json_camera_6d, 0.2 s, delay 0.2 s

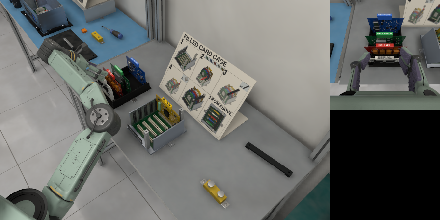R -296 -175 1222, 53 17 83, 62 60 -51, 75. Base. Camera 989, 0 -65 -76
{"arm": {"position": [-0.296, -0.175, 1.222], "rotation": [0.586, -0.784, -0.206, 0.616, 0.596, -0.514], "gripper": 0.075}, "base": [0.000, 0.000, 0.000]}

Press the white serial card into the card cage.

{"arm": {"position": [-0.296, -0.158, 1.243], "rotation": [0.586, -0.784, -0.205, 0.618, 0.596, -0.513], "gripper": 0.075}, "base": [0.000, 0.000, 0.000]}
